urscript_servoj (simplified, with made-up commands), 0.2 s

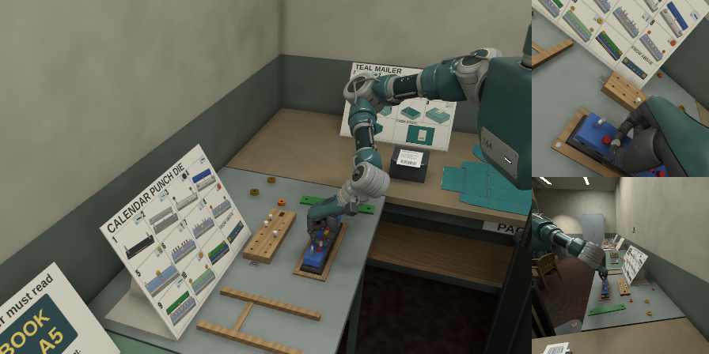R joints 56 53 -99 125 15 -87 114, 414 -165 867, 0 1 -100, 88 -47 0, 1, tips 15 35 124, 16 56 125, 6 46 62, -10 42 57, -22 42 51. Torso joints 792. Base. Camera 676 831 1632, -10 -87 -49, -99 12 0
servoj([0.9722, 0.9211, -1.7331, 2.1742, 0.2673, -1.5131, 1.9879])
rq_move(252)
set_thumb([0.015, 0.035, 0.124])
set_index([0.016, 0.056, 0.125])
set_middle([0.006, 0.046, 0.062])
set_ring([-0.010, 0.042, 0.057])
set_little([-0.022, 0.042, 0.051])
set_torso([0.792])
set_base([0.000, 0.000, 0.0000])

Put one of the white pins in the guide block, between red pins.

servoj([0.9624, 0.9149, -1.7350, 2.1595, 0.2568, -1.5036, 1.9912])
rq_move(255)
set_thumb([0.016, 0.046, 0.121])
set_index([0.018, 0.046, 0.121])
set_ring([-0.011, 0.042, 0.056])
set_little([-0.021, 0.041, 0.052])
